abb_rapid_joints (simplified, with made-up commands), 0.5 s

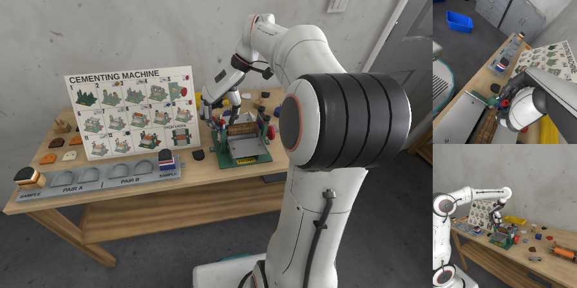R joints 7 12 89 -4 102 -134, 555 25 133, 0 -15 -99, -2 99 -15, 34, tips 21 40 176, 34 95 179, 10 95 179, -14 57 94, -30 56 85. Torso joints 320. Base. Head -10 46. Camera 21 143 588, 69 -12 -72, -17 -99 0
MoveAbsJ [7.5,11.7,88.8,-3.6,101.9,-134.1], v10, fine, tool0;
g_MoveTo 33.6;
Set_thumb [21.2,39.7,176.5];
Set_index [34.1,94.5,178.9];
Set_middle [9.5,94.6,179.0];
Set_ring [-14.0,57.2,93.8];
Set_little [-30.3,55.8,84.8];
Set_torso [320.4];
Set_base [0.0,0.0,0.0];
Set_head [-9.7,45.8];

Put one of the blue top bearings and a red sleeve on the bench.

MoveAbsJ [12.3,13.2,88.8,2.1,106.5,-141.2], v50, fine, tool0;
g_MoveTo 18.3;
Set_thumb [21.4,40.2,176.5];
Set_index [32.9,89.8,176.9];
Set_middle [8.9,89.0,176.6];
Set_ring [-14.1,57.3,94.0];
Set_little [-29.9,55.8,84.8];
Set_base [-0.2,0.1,0.0];
Set_head [-9.6,45.8];
